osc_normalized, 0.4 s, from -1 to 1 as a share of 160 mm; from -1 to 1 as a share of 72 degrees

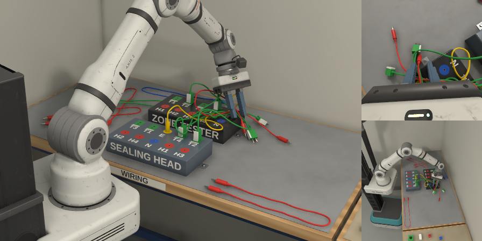R 636 -20 68, -12 -46 -88, -97 24 1, 26. Base. Camera -632 -1001 805, 65 63 -43, 70 -71 2

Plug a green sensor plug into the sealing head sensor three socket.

[0.030, -0.060, 0.067, 0.093, 0.055, 0.027, 0.53, 0.000, 0.000, 0.000]
